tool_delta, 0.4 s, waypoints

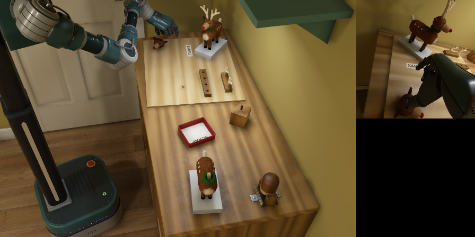R -47 950 1446, 18 96 21, 95 -11 -29, 50, tips 15 2 125, 15 91 126, 6 43 74, -10 40 66, -21 39 59. Base. Camera 1028, 0 72 69, 100 0 0

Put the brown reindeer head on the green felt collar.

R476460484506499524500t500501500i500500500m500500500r500500500l500500500 B500500500
